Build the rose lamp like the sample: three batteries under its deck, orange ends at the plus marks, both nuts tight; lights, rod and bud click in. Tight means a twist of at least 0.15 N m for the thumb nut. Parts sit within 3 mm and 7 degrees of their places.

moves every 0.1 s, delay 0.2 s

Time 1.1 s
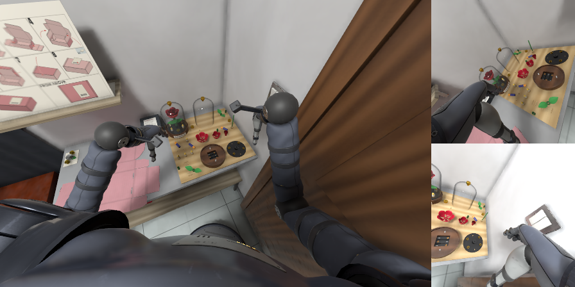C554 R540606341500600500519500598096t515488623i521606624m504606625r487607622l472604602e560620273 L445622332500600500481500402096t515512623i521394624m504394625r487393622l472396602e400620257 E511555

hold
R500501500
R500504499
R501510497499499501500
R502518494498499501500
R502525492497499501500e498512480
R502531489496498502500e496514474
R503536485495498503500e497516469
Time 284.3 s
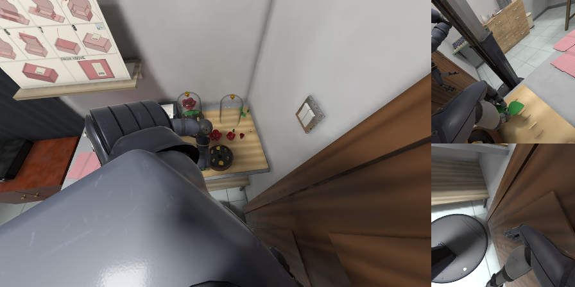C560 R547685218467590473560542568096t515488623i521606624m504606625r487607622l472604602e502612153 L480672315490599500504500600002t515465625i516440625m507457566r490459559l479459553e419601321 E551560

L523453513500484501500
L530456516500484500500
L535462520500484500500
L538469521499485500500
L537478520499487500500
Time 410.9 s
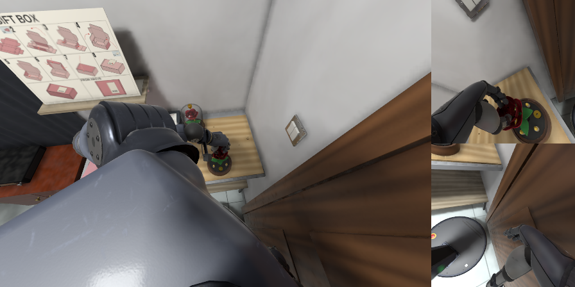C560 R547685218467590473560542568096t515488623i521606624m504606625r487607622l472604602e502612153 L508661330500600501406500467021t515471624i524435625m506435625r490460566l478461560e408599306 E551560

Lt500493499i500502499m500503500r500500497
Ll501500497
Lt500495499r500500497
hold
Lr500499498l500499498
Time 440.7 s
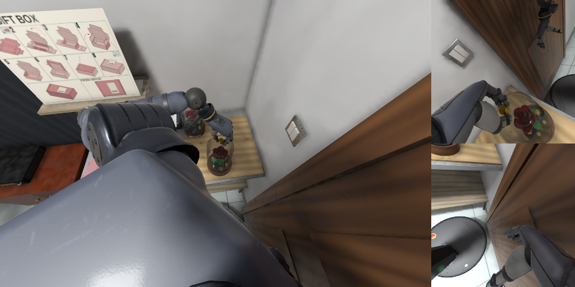C560 R547685218467590473560542568096t515488623i521606624m504606625r487607622l472604602e502612153 L508639330500600500406500533014t516471624i524442625m506442625r490457556l478458551e410591321 E551560

L500511499
L500505499
hold
hold
hold
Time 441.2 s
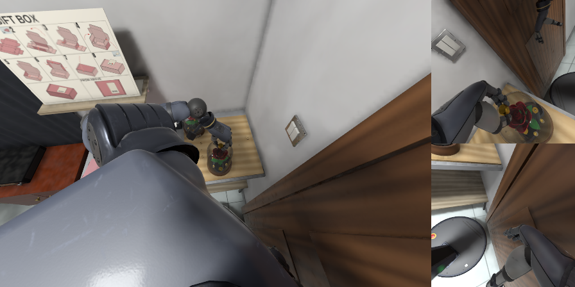C560 R547685218467590473560542568096t515488623i521606624m504606625r487607622l472604602e502612153 L508648330500600500406500533014t516471624i524442625m506442625r490457556l478458551e411594319 E551560

L500500500t500485495i499504499m499510495
L500502500
L500502500
L500502499
L500502499
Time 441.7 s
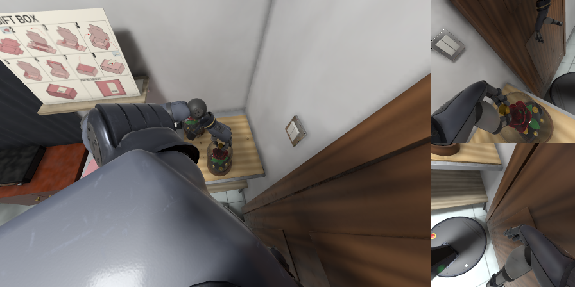C560 R547685218467590473560542568096t515488623i521606624m504606625r487607622l472604602e502612153 L508649330500600500406500533014t516470624i524441625m506442625r490457556l478458551e411594319 E551560

L500503500
L500503500
L500503500
hold
hold
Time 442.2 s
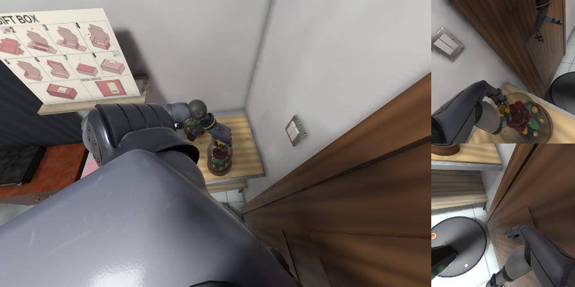C560 R547685218467590473560542568096t515488623i521606624m504606625r487607622l472604602e502612153 L508650330500600500406500533014t516471624i524441625m506442625r490457556l478458551e411595319 E551560

L500500501t499485496m500509496
L500496500
L500490500
L500483500
L500478500
L500474499
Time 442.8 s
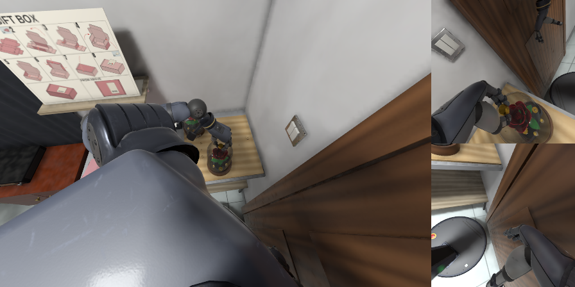C560 R547685218467590473560542568096t515488623i521606624m504606625r487607622l472604602e502612153 L508648330500600500406500533014t515470624i524441625m506442625r490457556l478458551e411594319 E551560

L500469499
L500466500
L500465500
L500465500
L501468500
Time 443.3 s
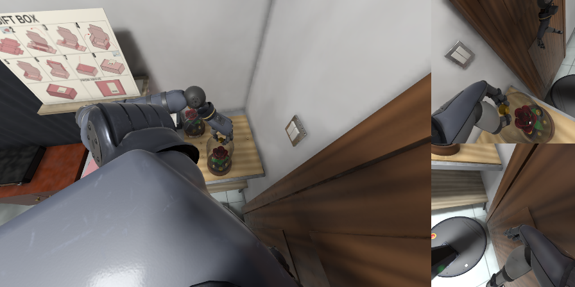C560 R547685218467590473560542568096t515488623i521606624m504606625r487607622l472604602e502612153 L508633330500600500406500533014t515470624i524441625m506442625r490457556l478458551e410589322 E551560

L501473500
L500478499
L500482500
L500486500
L500490500
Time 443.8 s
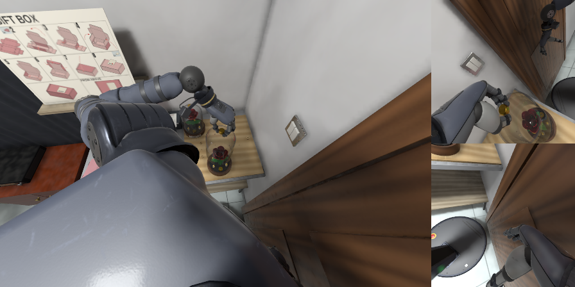C560 R547685218467590473560542568096t515488623i521606624m504606625r487607622l472604602e502612153 L508618330500600500406500533014t515470624i524441625m506442625r490457556l478458551e410585326 E551560

hold
hold
L500499499
hold
hold
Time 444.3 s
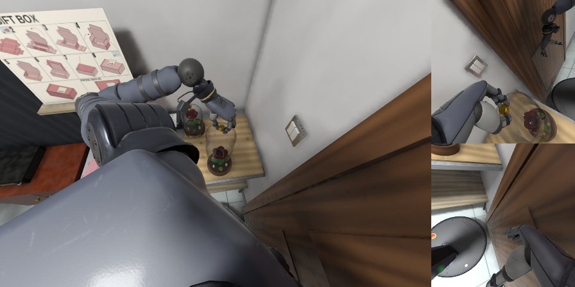C560 R547685218467590473560542568096t515488623i521606624m504606625r487607622l472604602e502612153 L508613330500600500406500533014t515470624i524441625m506442625r490457556l478458551e411584328 E551560

hold
hold
L501507500
L501515499
L501522499
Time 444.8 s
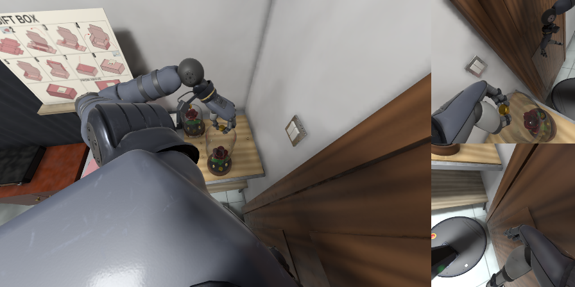C560 R547685218467590473560542568096t515488623i521606624m504606625r487607622l472604602e502612153 L508613330500600500406500533014t515470624i524441625m506442625r490457556l478458551e411584328 E551560

L501527499
L502532500
L502535499
L502535499
L501534499
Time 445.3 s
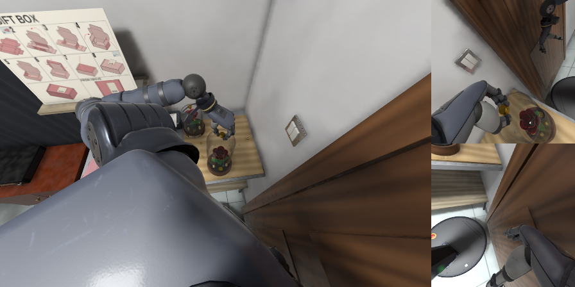C560 R547685218467590473560542568096t515488623i521606624m504606625r487607622l472604602e502612153 L509627330500600500406500533014t515470624i524441625m506442625r490457556l478458551e410587325 E551560

L501530500
L500525499
L500518499
L500511500
L500504500
